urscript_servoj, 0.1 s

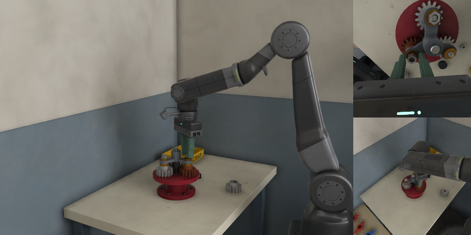R joints -1 24 84 0 72 128, 521 -59 957, 0 0 -100, 79 -61 0, 26. Torso joints 349. Base. Camera 103 1085 1347, 36 -91 -21, -93 -37 -1
servoj([-0.0131, 0.4268, 1.4632, -0.0006, 1.2499, 2.2413])
rq_move(195)
set_torso([0.349])
set_base([0.000, 0.000, 0.0000])

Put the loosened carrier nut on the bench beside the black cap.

servoj([-0.0128, 0.4267, 1.4621, -0.0007, 1.2522, 2.5029])
